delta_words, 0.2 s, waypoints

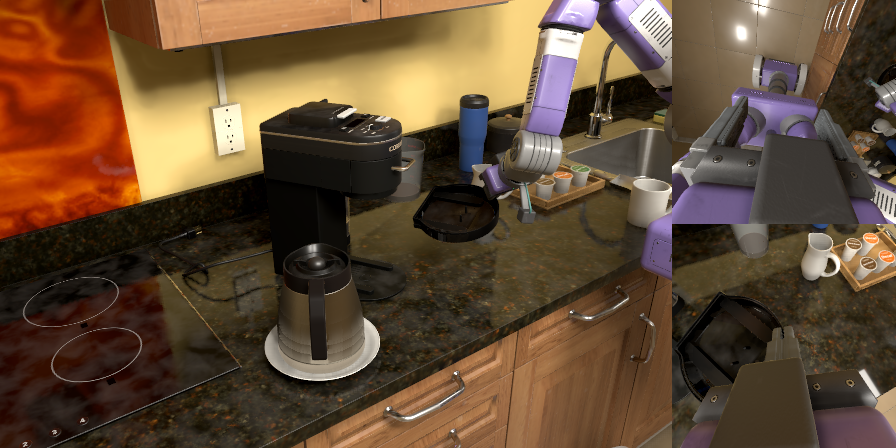R 301 503 1143, -10 64 76, 95 -17 26, 3. L 501 183 723, 0 100 0, -55 0 84, 94. Camera 664, -2 44 90, 100 4 0

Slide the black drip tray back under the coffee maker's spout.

R left 10 down 34 near 41 tipnear 5 ccw 1 tipleft 4 close 3 L right 0
